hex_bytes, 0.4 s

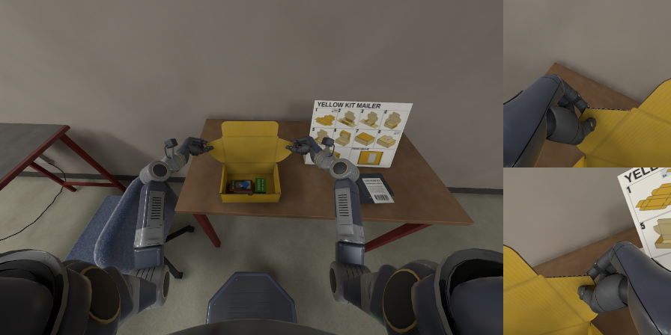R 153 484 493, -82 43 36, 38 -5 92, 0, tips 15 41 122, 17 53 124, 6 44 69, -10 40 62, -21 40 56. L -168 484 490, 81 43 40, 41 6 -91, 0, tips 15 -42 123, 17 -53 124, 7 -44 67, -10 -40 60, -21 -40 54. Base. Head 0 52. Camera 664, 0 78 62, 100 0 0

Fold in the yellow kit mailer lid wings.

80B7527E24C976B96CFFF80080080080D7EF7FF8018027DE80280B7D97F28127DD80B8AF7E5B1B78068DFFD8008008008008008008017FF7DA8018007F27F67F87DD800800800800800
